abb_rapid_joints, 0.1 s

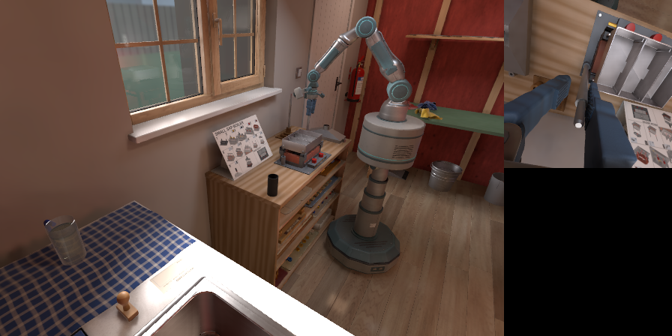R joints -65 32 112 0 35 17, 243 464 266, 1 2 -100, -75 66 0, 30. Torso joints 342. Base. Camera -1513 1006 822, 87 -8 -48, -8 -100 1
MoveAbsJ [-65.5,31.7,111.7,-0.3,35.2,16.9], vmax, fine, tool0;
g_MoveTo 29.8;
Set_torso [342.1];
Set_base [0.0,0.0,0.0];

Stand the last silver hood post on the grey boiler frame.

MoveAbsJ [-65.8,31.3,111.4,-0.3,35.8,17.2], vmax, fine, tool0;
Set_base [0.2,-0.1,0.0];
